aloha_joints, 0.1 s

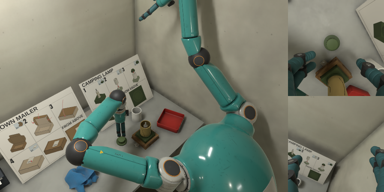R joints 158 16 43 37 -32 -106 55, 636 -134 1421, 79 15 -60, 41 -85 33, 126, tips 0 -75 146, 12 74 147, -12 74 147. L joints 127 76 -84 116 -76 81 31, 480 167 930, 9 -8 -99, 80 -58 12, 78, tips 0 48 146, 12 -46 147, -12 -47 147. Torso joints 367. Camera -176 568 1864, 56 -47 -69, -64 -77 0
[2.217, 1.328, -1.460, 2.018, -1.320, 1.410, 0.541, 0.62, 0.000, 0.048, 0.146, 0.012, -0.046, 0.147, -0.012, -0.047, 0.147, 2.751, 0.283, 0.751, 0.643, -0.559, -1.845, 0.958, 1.00, 0.000, -0.075, 0.146, 0.012, 0.074, 0.147, -0.012, 0.074, 0.147, 0.367]

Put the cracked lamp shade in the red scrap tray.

[2.246, 1.344, -1.428, 2.061, -1.301, 1.404, 0.179, 0.62, 0.000, 0.049, 0.145, 0.012, -0.047, 0.146, -0.012, -0.047, 0.147, 2.753, 0.284, 0.751, 0.638, -0.559, -1.844, 0.959, 1.00, 0.000, -0.075, 0.146, 0.012, 0.074, 0.147, -0.012, 0.074, 0.147, 0.367]
